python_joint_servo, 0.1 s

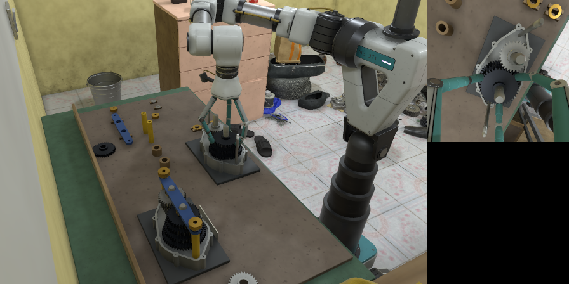R joints 105 57 -97 117 -83 90 71, 421 -184 954, 0 0 -100, -98 18 0, 70, tips 0 -38 198, 36 24 199, -36 24 199. Torso joints 315. Base. Camera 912 560 1563, -42 -70 -57, -86 51 1
arm.servo_j([1.833, 0.988, -1.692, 2.050, -1.454, 1.563, 1.236])
arm.gripper.move(0.070)
arm.move_thumb(0.000, -0.038, 0.198)
arm.move_index(0.036, 0.024, 0.199)
arm.move_middle(-0.036, 0.024, 0.199)
torso.move(0.315)
base.move(0.000, 0.000, 0.000)

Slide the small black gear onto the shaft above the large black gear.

arm.servo_j([1.833, 0.990, -1.691, 2.050, -1.455, 1.563, 1.234])
arm.gripper.move(0.055)
arm.move_thumb(0.000, -0.017, 0.193)
arm.move_index(0.005, 0.003, 0.189)
arm.move_middle(-0.005, 0.003, 0.189)
